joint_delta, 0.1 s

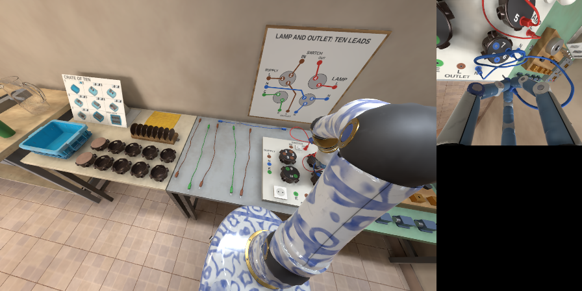R joints 3 12 -14 122 -45 47 106, 403 -242 182, -2 -57 -82, -1 -82 57, 5, tips 0 -7 143, 11 4 146, -12 4 145. Torso joints 518. Base. Head 12 52. Camera 14 166 716, 61 12 -78, 20 -98 0

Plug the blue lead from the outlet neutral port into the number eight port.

R494558477530411435593504t500509495i472491481m528491482 B500500500
